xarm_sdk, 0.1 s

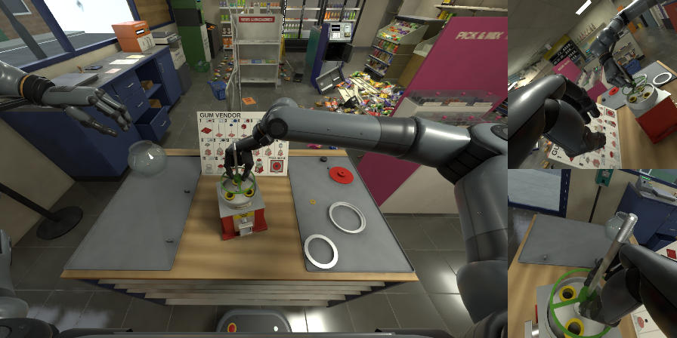R 479 49 245, -31 9 -95, 42 91 -5, 10, tips 17 27 124, 25 63 125, 6 45 63, -14 43 56. L 522 363 382, 8 -40 -91, -19 89 -41, 23, tips 17 -27 124, 25 -66 124, 6 -67 124, -13 -40 66. Base. Head 0 46. Camera 131 0 631, 70 0 -72, 0 -100 0
right.set_servo_cartesian([479.4, 49.1, 244.7, -177.1, -18.7, 154.3])
right.set_gripper_position(91)
right.move_thumb(17.1, 27.4, 123.5)
right.move_index(25.0, 63.5, 125.1)
right.move_middle(5.6, 45.0, 63.1)
right.move_ring(-13.5, 42.6, 56.4)
left.set_servo_cartesian([522.3, 362.8, 381.7, -156.0, -0.1, -168.3])
left.set_gripper_position(204)
left.move_thumb(16.9, -27.1, 123.9)
left.move_index(25.3, -66.2, 124.4)
left.move_middle(5.6, -66.9, 124.4)
left.move_ring(-13.1, -40.3, 66.5)
base.move(0.0, 0.0, 0.0)
head.move(0.0, 45.9)

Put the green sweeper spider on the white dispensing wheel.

right.set_servo_cartesian([478.9, 49.3, 224.7, -177.1, -18.7, 154.3])
right.set_gripper_position(0)
right.move_thumb(19.6, 38.4, 120.8)
right.move_index(24.0, 53.2, 121.9)
right.move_middle(5.6, 45.1, 63.1)
right.move_ring(-13.4, 42.2, 56.7)
left.set_servo_cartesian([521.5, 362.9, 360.9, -156.0, -0.1, -168.3])
left.set_gripper_position(209)
left.move_index(25.6, -66.5, 124.3)
left.move_ring(-13.3, -40.3, 66.0)
